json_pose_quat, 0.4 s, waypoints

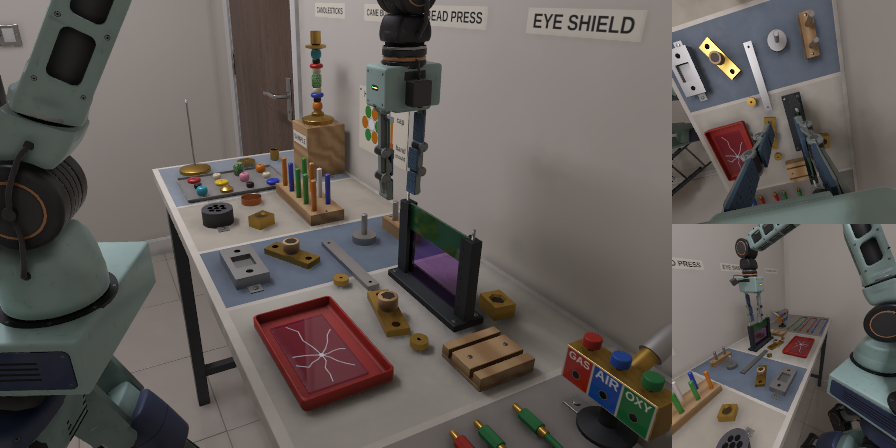R 511 171 185, 1 0 -100, 91 41 1, 38. Base. Camera 399 -592 461, 1 91 -41, 100 -2 -1
{"arm": {"position": [0.511, 0.171, 0.185], "rotation": [0.004, 0.541, 0.841, 0.001], "gripper": 0.038}, "base": [0.000, 0.000, 0.000]}

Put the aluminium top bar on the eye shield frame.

{"arm": {"position": [0.434, 0.242, 0.165], "rotation": [0.003, 0.541, 0.841, 0.000]}}
